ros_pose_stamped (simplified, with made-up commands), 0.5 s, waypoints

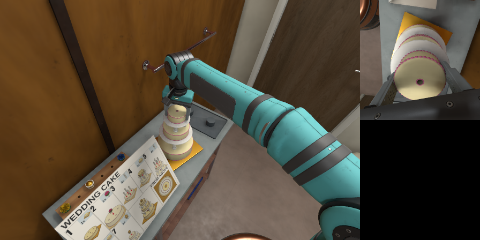R 659 -283 229, 0 0 -100, 94 33 0, 77. Camera 372 173 763, 35 -59 -72, -83 -56 6
pose: {position: {x: 0.6589, y: -0.2827, z: 0.2293}, orientation: {x: 0.579, y: 0.815, z: -0.001, w: 0.000}}
gripper: {position: 0.0769}

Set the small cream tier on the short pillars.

pose: {position: {x: 0.6592, y: -0.2823, z: 0.2290}, orientation: {x: 0.583, y: 0.812, z: -0.003, w: -0.002}}
gripper: {position: 0.0919}
